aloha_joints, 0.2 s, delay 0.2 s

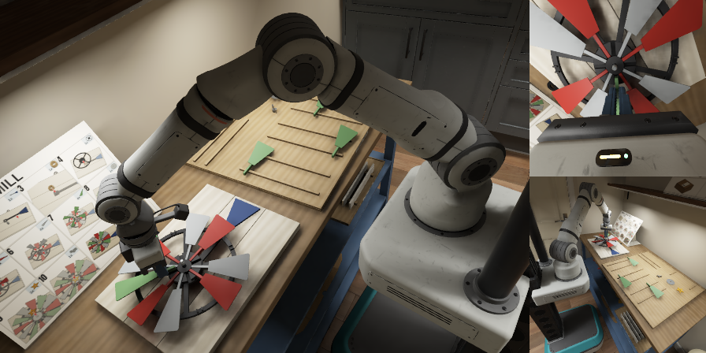R joints -48 44 82 1 53 -15, 476 471 80, 0 1 -100, -89 45 1, 5. Torso joints 512. Base. Camera -30 615 744, 51 -50 -70, -78 -61 -13
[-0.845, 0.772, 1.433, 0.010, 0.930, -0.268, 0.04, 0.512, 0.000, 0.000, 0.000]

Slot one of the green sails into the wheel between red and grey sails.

[-0.845, 0.780, 1.431, 0.008, 0.929, -0.268, 0.00, 0.512, 0.000, 0.000, 0.000]
